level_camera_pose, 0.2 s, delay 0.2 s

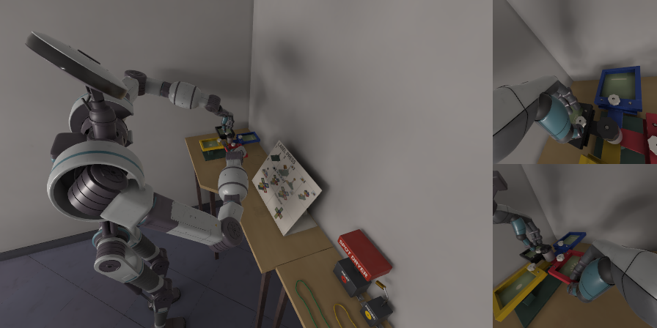R -64 925 1253, -48 67 57, 76 0 65, 1, tips 24 41 153, 27 70 155, 9 56 78. L -104 879 1496, 0 100 0, -49 0 -87, 33, tips 21 -31 153, 34 -85 155, 9 -85 155. Base. Camera 1019, 2 62 78, 100 -3 0
R484731563452567557576500565001t500500500i500500500m500500500 L474720624500600500451500413033t500500500i500500500m500500500 B500500500

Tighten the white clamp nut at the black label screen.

R484731564451567556576500566000t500529488i502473488m500499501 L474723624500600500451500413033t501500500
